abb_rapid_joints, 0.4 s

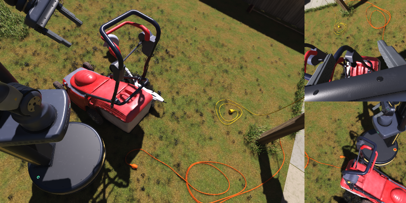R joints -66 -23 101 -49 87 -92, 298 120 1324, 77 -12 -63, -34 -91 -24, 84. Torso joints 541. Camera 449 -402 1715, 19 50 -84, 98 -13 14
MoveAbsJ [-65.6,-23.4,100.6,-48.7,86.6,-91.8], vmax, fine, tool0;
g_MoveTo 84.4;
Set_torso [541.5];

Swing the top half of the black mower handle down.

MoveAbsJ [-71.6,-13.0,100.7,-52.7,78.1,-45.3], vmax, fine, tool0;
g_MoveTo 63.6;
